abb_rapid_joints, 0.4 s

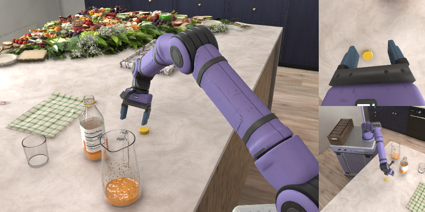R joints 57 56 -11 68 32 69 32, 632 -704 82, 24 30 -93, 92 -37 12, 76. Camera 569 497 792, -2 -88 -48, -100 4 -2
MoveAbsJ [56.7,56.4,-11.2,68.4,31.7,69.3,31.9], vmax, fine, tool0;
g_MoveTo 75.6;

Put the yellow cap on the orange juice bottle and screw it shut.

MoveAbsJ [51.3,55.1,-18.3,73.0,21.7,56.2,27.9], vmax, fine, tool0;
g_MoveTo 72.6;
